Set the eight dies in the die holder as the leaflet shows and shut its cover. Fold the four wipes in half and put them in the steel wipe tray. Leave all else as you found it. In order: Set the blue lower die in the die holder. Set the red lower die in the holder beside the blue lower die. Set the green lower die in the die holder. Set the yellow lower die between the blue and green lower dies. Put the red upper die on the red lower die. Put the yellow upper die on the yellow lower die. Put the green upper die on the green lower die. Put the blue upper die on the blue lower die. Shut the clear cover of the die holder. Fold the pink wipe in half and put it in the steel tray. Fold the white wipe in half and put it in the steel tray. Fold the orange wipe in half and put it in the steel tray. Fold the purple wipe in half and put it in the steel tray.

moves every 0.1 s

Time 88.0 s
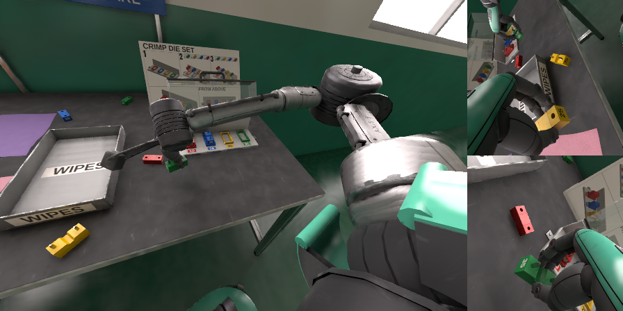C544 R471586326521597515439501580018t515531624i524563625m507564625r490542556l478542551e557525326 L383568254486597522415500447018t515470624i525438625m505438625r489457556l478458551e391541157 E463533

R526498522500483501500
R527497522501483500500 Li496520492
R527497521501483500500
R526498521500483500500
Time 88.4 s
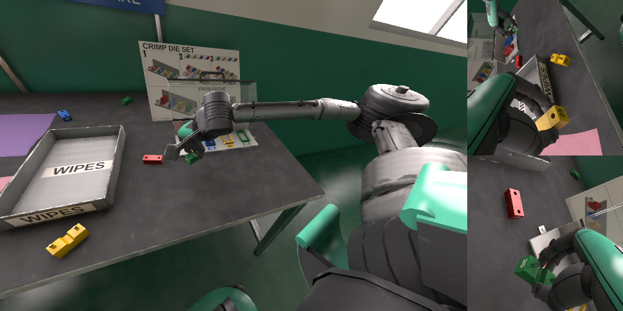C544 R483586337515597521420500560018t515531624i524563625m507564625r490542556l478542551e578529320 L383568254486597522415500447018t515470624i524438625m504438625r489457556l478458551e391541157 E463533

R526498521500483500500
R526498522500484500500
R526498521500484500500
R527498522500483500500
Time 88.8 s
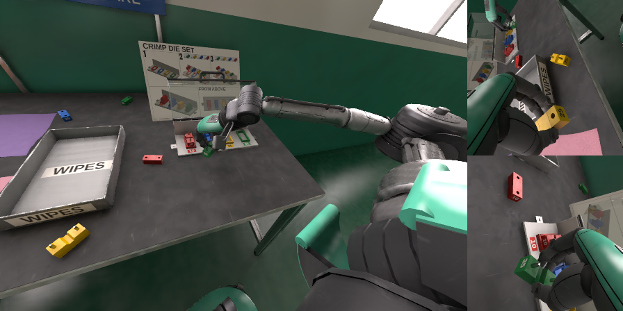C544 R493585346510597523408500539018t515531624i524563625m507564625r490542556l478542551e593533310 L383568254486597522415500447018t515470624i523438625m504438625r489457556l478458551e391541157 E463533

R527498522500482500500
R527498522500483500500
R526497521500483500500
R525497521500483500500
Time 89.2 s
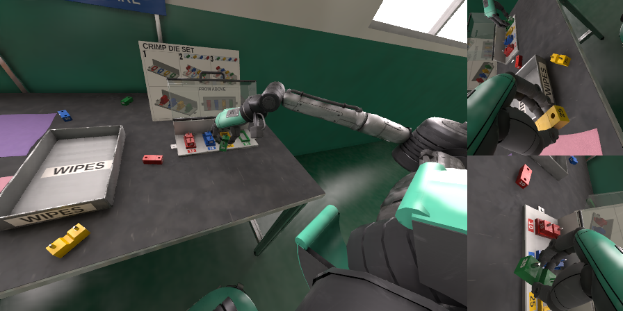C544 R504585355504597525401500515018t515531624i524563625m507564625r490542556l478542551e600535303 L383568254486597522415500447018t515470624i523438625m504438625r489457556l478458551e391541157 E463533

R526498521500483500500
R526499521500483500500
R526498521500483500500
R526497522500482500500
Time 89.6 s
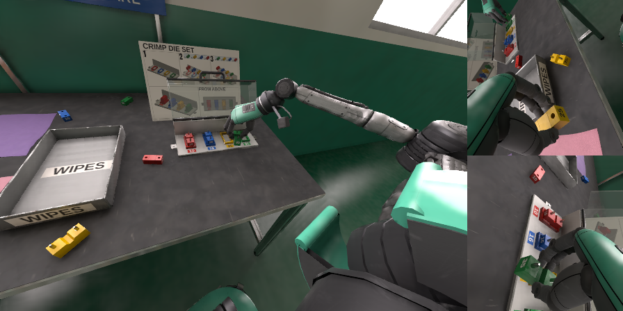C544 R515584365497597525400499490018t515531624i524563625m507564625r490542556l478542551e602535302 L383568254486597522415500447018t515470624i523438625m504438625r489457556l478458551e391541157 E463533

R525498522500482499500
R524499522501483499500
R521500524501484500500
R509504529500489500500
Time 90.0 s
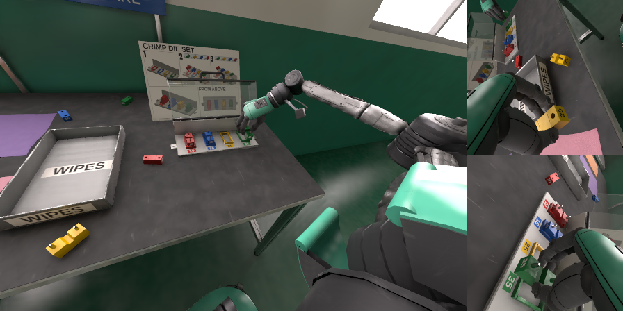C544 R524585375491597524406499467018t515531624i524563625m507564625r490542556l478542551e598535306 L383568254486597522415500447018t515470624i523438625m504438625r489457556l478458551e391541157 E463533

R497510533e474493524
R493516527
R495516517
R498511506
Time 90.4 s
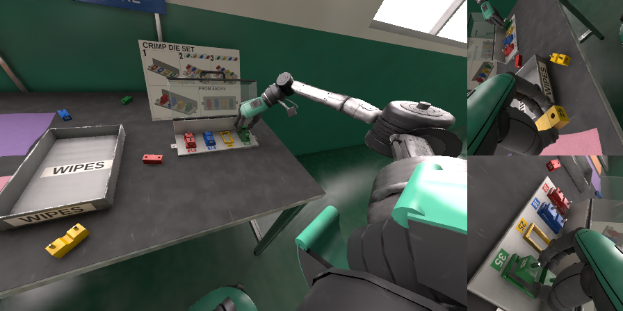C544 R522591384491597523406500465018t515531624i524563625m507564625r490542556l478542551e589533313 L383568254486597522415500447018t515470624i523438625m504438625r489457556l478458551e391541157 E463533

hold
hold
Rt506536483m498482492r500501500
hold
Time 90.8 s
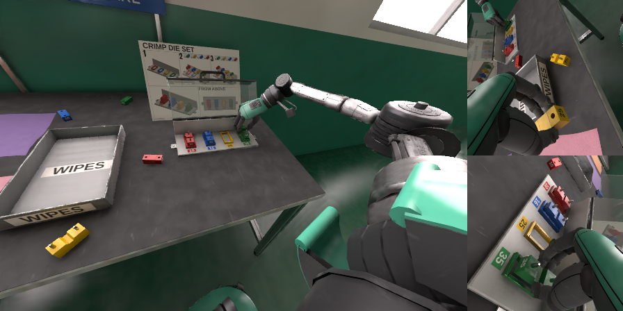C544 R522591385491597523406500465018t516531624i524564625m506564625r490542556l478542551e588533314 L383568254486597522415500447018t515470624i523438625m504438625r489457556l478458551e391541157 E463533

R500500499498501499500
R500501499497501499500
R500502499498501499500 Lt503463483i497521491
R500502499
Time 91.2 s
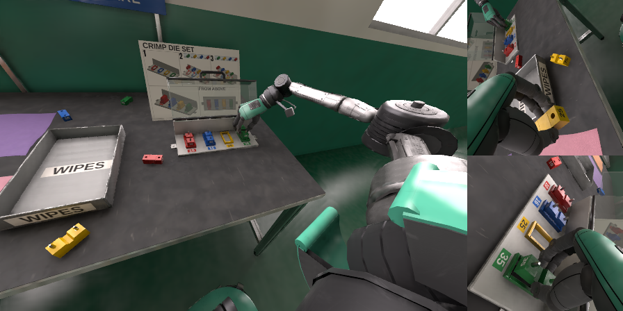C544 R522592384493598521406500467018t517531624i524564625m506563625r490543556l478542551e587533314 L383568254486597522415500447018t515470624i524438625m504438625r489457556l478458551e391541157 E463533

R501502499
R501502499
hold
hold
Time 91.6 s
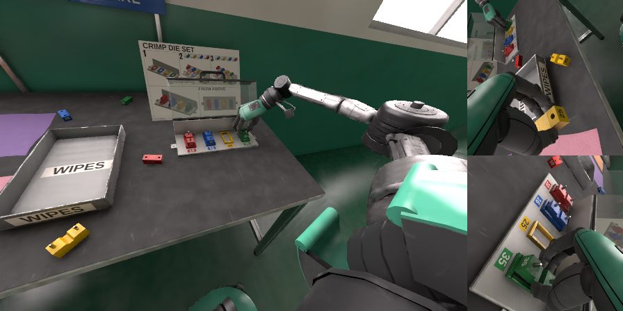C544 R522593384493598521406500467018t517531624i524564625m506563625r490543556l478542551e587533314 L383568254486597522415500447018t514470624i524438625m504437625r489457556l478458551e391541157 E463533

R500500500
hold
R500500500500499500500
R500499500500496500500t503536483i497480492m500484493
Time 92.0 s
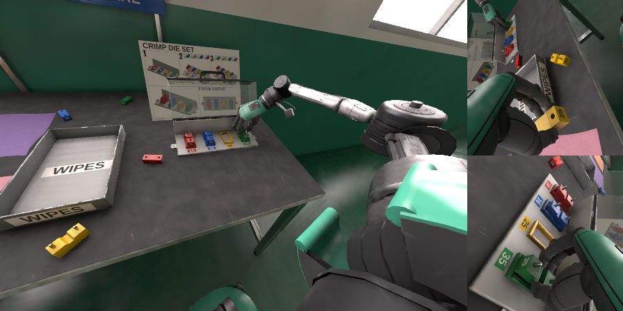C544 R522593384493598520406500465018t517531624i524564625m506563625r490543556l478542551e587533315 L383568254486597522415500447018t514470624i524438625m504437625r489457556l478458551e391541157 E463533

R500499501500494500500
R500499501
R500500500
hold
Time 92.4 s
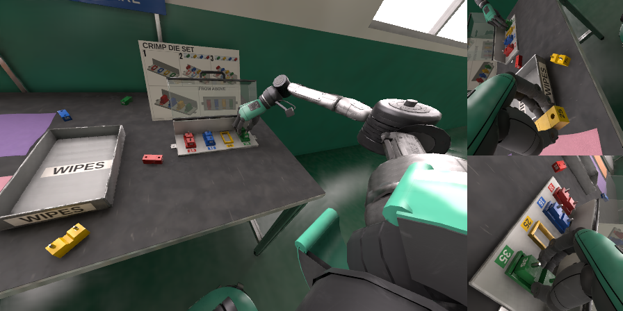C544 R522593385492598520408500461018t516531624i525563625m507563625r490543556l478542551e585533316 L383568254486597522415500447018t514470624i524438625m504437625r489457556l478458551e391541157 E463533

hold
hold
R501501500t501519494i498490497m499491497
R501502500t500501500i500500501m500499500
Rt500499500i500501500m500501500
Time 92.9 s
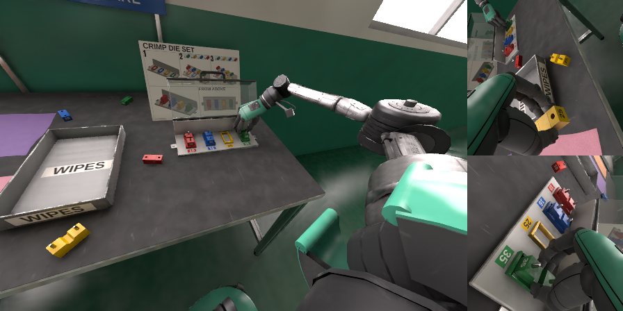C544 R522593385492598520408500461020t516528625i524563626m507564626r490543556l478542551e586533316 L383568254486597522415500447018t514470624i524438625m504437625r489457556l478458551e391541157 E463533

R500502500t500499500i500502500m500502500
Rt500500499i500503499m500503499
Rt500499499i500504500m500503500
Rt499493499i500511500m500508500r500499502l500499503
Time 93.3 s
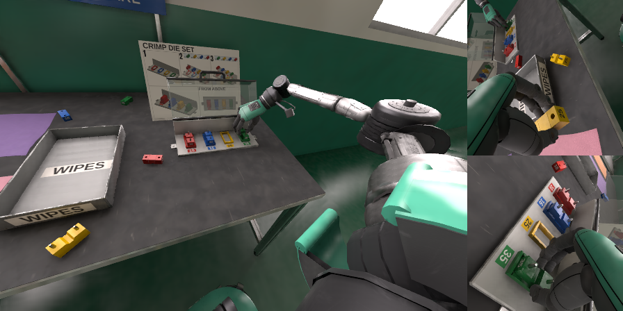C544 R522594385492598520408500461025t516526624i524565624m507567625r490543556l478542551e585533316 L383568254486597522415500447018t514470624i524438625m504437625r489457556l478458551e391541157 E463533

Rt499488500i500516501m500510501r500498506
Rt499491500i500516500m499508500r500499505l501498506
Ri500504500r500499503l500499503
Rt500500501i500498500r500500502
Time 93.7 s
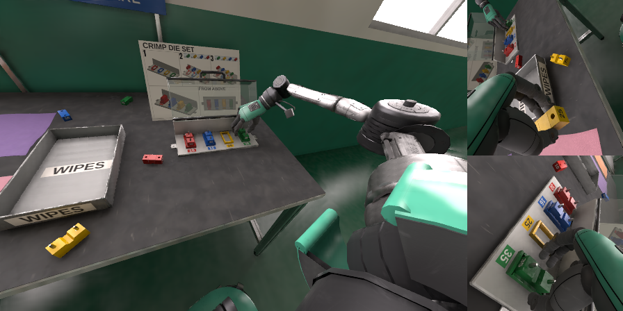C544 R522594385492598520408500461046t515517624i524579625m506576625r490541561l478540556e585533316 L383568254486597522415500447018t514470624i524438625m504437625r489457556l478458551e391541157 E463533

Rr500500502l500500502
R501498500t500498500i500501500m500503500r500500502
R501493500r500500502
R501486499m500503500r500500502l500500502
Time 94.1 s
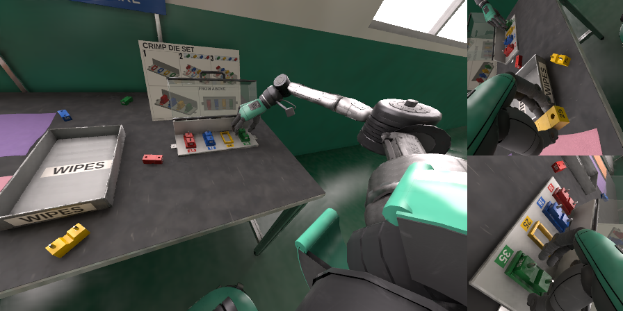C544 R522592385492598520408500461048t515515624i524579625m506578625r490541564l478540558e586533316 L383568254486597522415500447018t514470624i524438625m504437625r489457556l478458551e391541157 E463533

R501479495
R501476490r500500502
R494478481500502500500r500499501l501499501
R484483474500505500500
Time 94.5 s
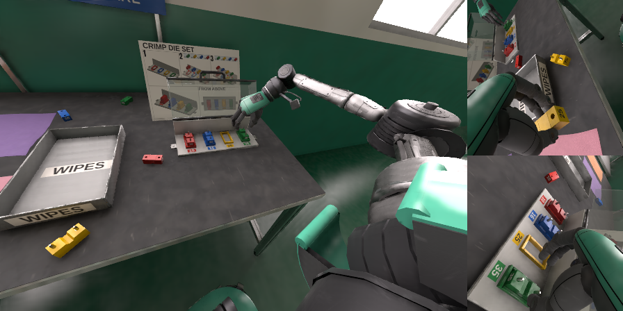C544 R520583379492598521407500463050t515515624i524579625m506579625r490541566l478539560e590532313 L383568254486597522415500447018t514470624i524438625m504437625r489457556l478458551e391541157 E463533

R475491468500507500500 Lt505463483i496522491m501519490
R470497466500508500500
R468500464500509500500
R467501464500509500500 Li500520491m498516492
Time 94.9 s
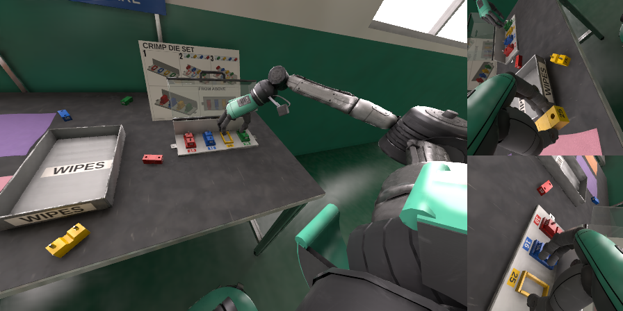C544 R508582365496597522403501475050t515515624i524579625m506579625r490540566l479539560e595533309 L383568254486597522415500447018t514470624i520438625m508438625r489457556l478458551e391541157 E463533

R468500464500508501500
R468500465500508501500
R467500465500509501500e496496504 Li497521491m498517492
R467500464501509500500e494493507
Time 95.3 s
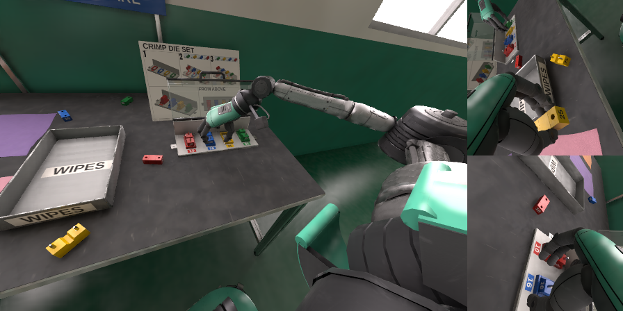C544 R494583350498597523401501487050t515515624i524579625m506579625r490540566l479539560e595533309 L383568254486597522415500447018t514470624i525439625m508437625r489457556l478458551e391542157 E463533

R467499464501509500500
R467500464500509501500
R467500465500509501500 Lt507463483
R468500464500509500500
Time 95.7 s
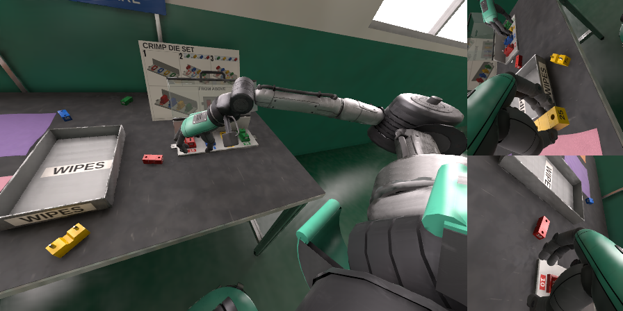C544 R480582335501597524400501500050t515515624i524579625m506579625r490540566l479539560e589530314 L383568254486597522415500447017t513470624i525439625m508437625r489457556l478458551e391541157 E463533

R468500464500509500500
R467500464500509501500e467485517
R467500465500509501500
R468500465500508501500 Lt508463483i495521491m498518491
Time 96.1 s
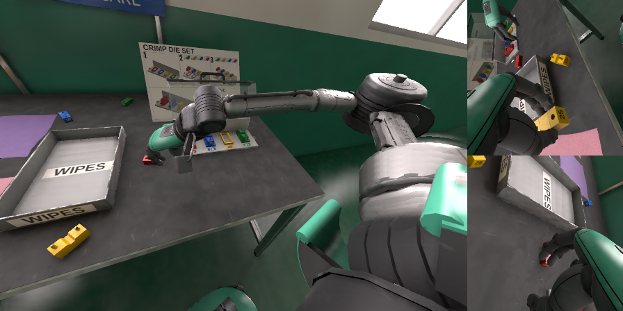C544 R468583322503597524401501511050t515515624i524579625m506579625r490540566l479539560e574525321 L383569254486597522415500447018t514470624i525439625m508437625r489457556l478458551e391541157 E463533

R468501464500509500500
R467500464500509500500e446489511
R467500464501509501500e442488506
R468500465501509501500e443491502
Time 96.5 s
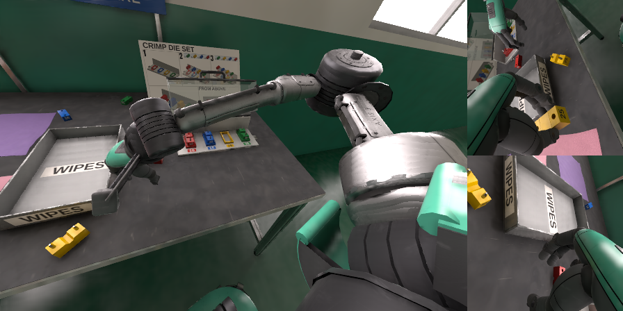C544 R453583305507597524403500526050t515515624i524579625m506579625r490540566l479539560e552520325 L383568254486597522415500447018t515471624i526439625m510437625r489457556l478458551e391541157 E463533

R467499464500509500500e442493498
R467499463500509500500e440493492 Lt507462482m496517492
R468500463500508500500e442495487
R468500465500508501500
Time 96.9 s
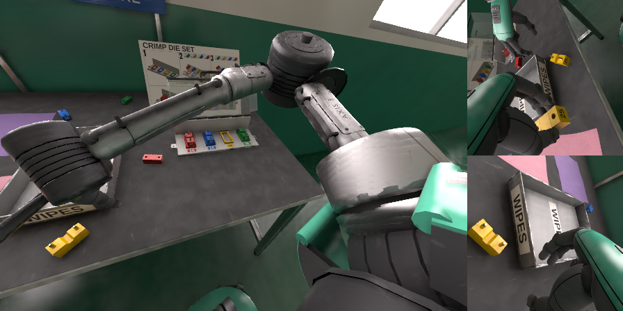C544 R439583290510597523407500538050t515515624i524579625m506579625r490540566l479539560e527517322 L383568254486597522415500447018t516470624i526439625m509437625r489457556l478458551e391541157 E463533

R469505466500508500500
R472510469501506500500
R480515476501503500500
R488516485500501501500 Lt508462482m497518491
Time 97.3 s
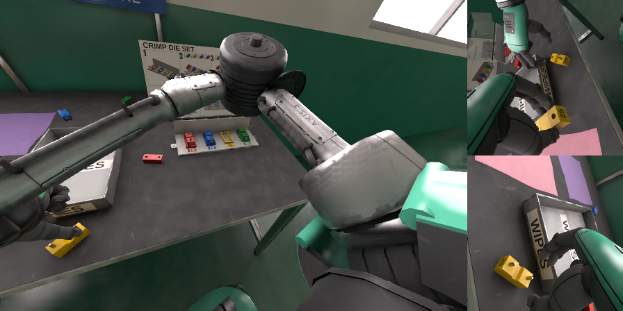C544 R429588279512596523411500545050t515515624i524579625m506579625r490540566l479539560e508520314 L383568254486597522415500447018t516470624i526439625m509437625r489457556l478458551e391541157 E463533

R494510493e491504495
Re498498498
R501500500
R501500500
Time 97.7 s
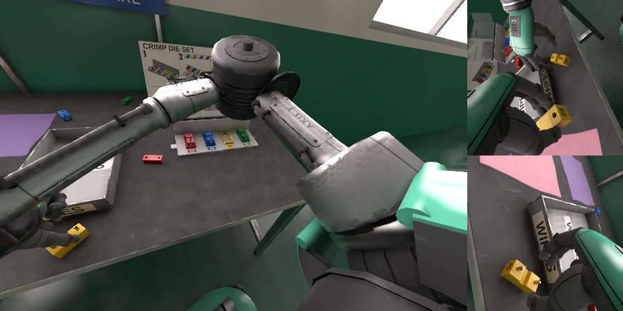C544 R428590278511597523411500545050t515515624i524579625m506579625r490540566l479539560e505521313 L383568254486597522415500447018t518471625i526438625m510438625r489457556l478458551e391541157 E463533

Lm496516492
hold
hold
hold
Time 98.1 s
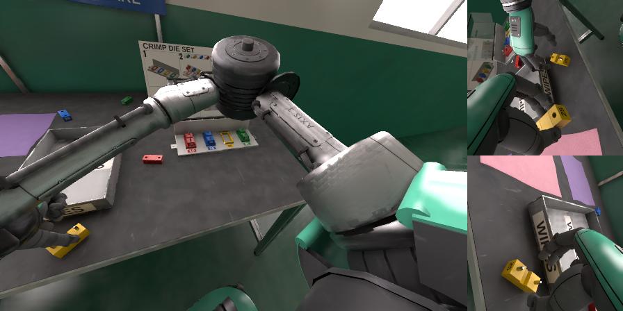C544 R428590278511597523411500545050t515515624i524579625m506579625r490540566l479539560e505521313 L383568254486597522415500447018t518471624i525438625m508438625r489457556l478458551e391541157 E463533

R500499500
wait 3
R501504500
R501509500
R501514501
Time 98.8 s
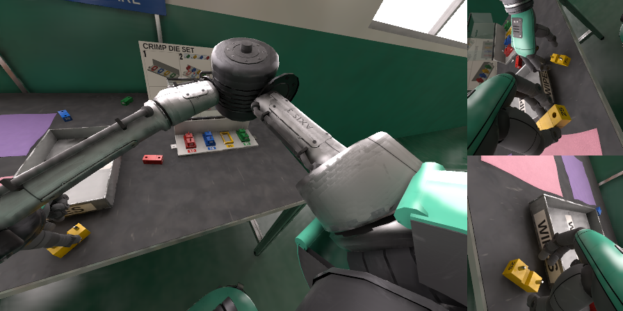C544 R428591278511597523411500545050t515515624i524579625m506579625r490540566l479539560e505522313 L383568254486597522415500447018t519471625i525438625m508438625r489457556l478458551e391541157 E463533

R501515501 Lt504462482
R501513500
R500510500
R500505500
